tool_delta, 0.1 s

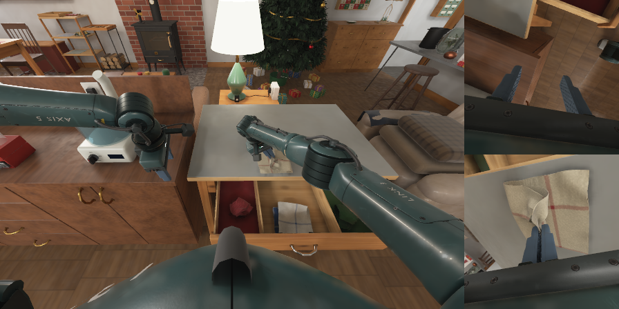R 167 518 513, 54 83 15, -83 55 -3, 3. L -188 378 328, -2 98 21, 10 21 -97, 62. Base. Head 0 45. Camera 1320, 0 71 71, 100 0 0

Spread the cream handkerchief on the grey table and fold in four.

R500508504503500500498 B500500500
